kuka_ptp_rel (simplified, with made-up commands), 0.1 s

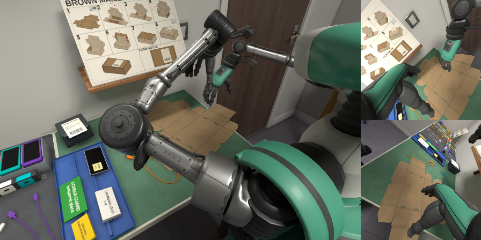R joints 91 39 -74 85 104 -81 -44, 526 -106 1006, 0 -14 -99, 2 99 -14, 96, tips 15 -12 123, 21 106 124, 4 106 125, -13 107 122, -28 104 102. L joints 105 36 -64 112 74 -101 62, 460 56 1168, -1 1 -100, -99 15 1, 96, tips 15 12 123, 21 -106 124, 4 -106 125, -13 -107 122, -28 -104 102. Torso joints 249. Base. Camera -32 432 1502, 66 -39 -64, -52 -86 -2

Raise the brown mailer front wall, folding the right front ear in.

R: PTP_REL {A1 -0.78, A2 0.14, A3 -0.08, A4 -0.25, A5 -0.35, A6 0.51, A7 -0.70}
L: PTP_REL {A1 -3.52, A2 3.85, A3 0.67, A4 1.78, A5 1.06, A6 4.12, A7 -7.08}
